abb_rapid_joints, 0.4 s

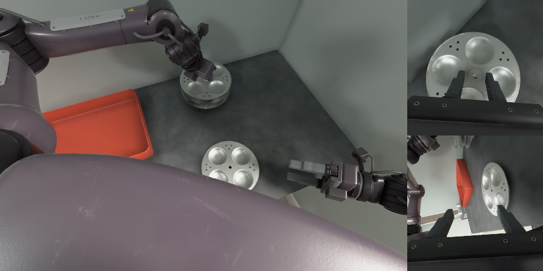R joints 66 93 -104 124 -21 44 -55, 310 -162 891, 2 95 -33, 0 -33 -95, 80. L joints 79 52 -86 106 -61 -25 -60, 568 174 875, 48 -13 -87, -26 -97 0, 38. Torso joints 678. Base. Camera 113 19 1368, 41 15 -90, 33 -94 0
T_ROB_R: MoveAbsJ [66.3,93.1,-104.2,124.4,-21.0,43.8,-54.9], vmax, fine, tool0;
T_ROB_R: g_MoveTo 80.1;
T_ROB_L: MoveAbsJ [79.0,52.2,-86.3,105.6,-61.0,-25.0,-59.5], vmax, fine, tool0;
T_ROB_L: g_MoveTo 37.8;
Set_torso [678.1];
Set_base [0.0,0.0,0.0];

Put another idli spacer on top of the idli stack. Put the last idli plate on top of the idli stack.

T_ROB_R: MoveAbsJ [66.4,93.2,-103.8,124.0,-22.4,44.8,-55.5], vmax, fine, tool0;
T_ROB_L: MoveAbsJ [83.0,55.4,-82.8,111.4,-68.7,-21.9,-54.6], vmax, fine, tool0;
T_ROB_L: g_MoveTo 59.8;
Set_base [0.1,-0.1,0.0];
